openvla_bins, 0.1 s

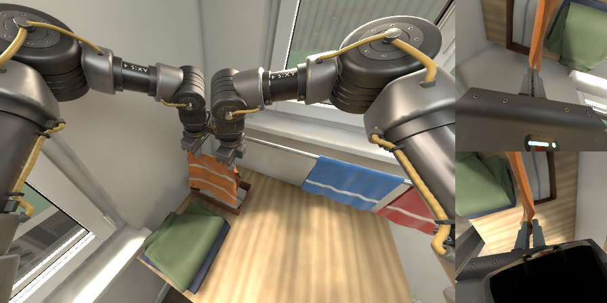R 15 51 548, 5 66 75, 46 -68 57, 8. L -114 9 600, -8 61 79, -46 68 -57, 2. Base. Head 3 39. Camera 744, 0 -78 -63

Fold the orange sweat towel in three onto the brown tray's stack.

128 128 128 128 128 128 9 128 128 128 128 128 128 6 128 128 128 128 128
